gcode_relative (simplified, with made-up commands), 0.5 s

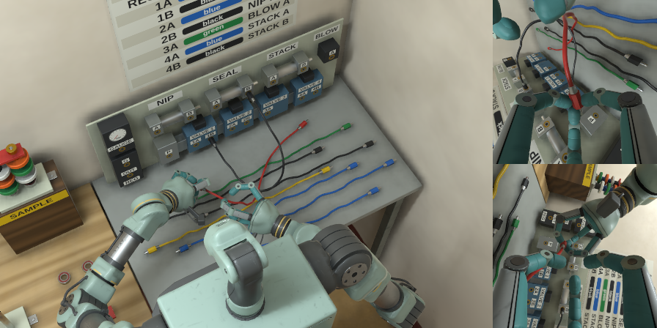R 424 -151 192, 84 54 -1, 15 -23 96, 29, tips 0 -23 132, 20 11 133, -20 11 132. L 516 -114 163, 40 -69 -61, -50 39 -77, 11, tips 0 18 132, 11 -6 132, -8 -6 131. Base. Camera -333 176 1761, 45 -23 -86, -47 -88 -1

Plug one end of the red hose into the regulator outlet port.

T1 G91 G1 X52.5 Y25.1 Z-15.5 A-1.1 B-0.2 C-1.3 S29.7
T2 G91 G1 X0.1 Y0.4 Z0.0 A0.0 B0.0 C0.0 S0.0
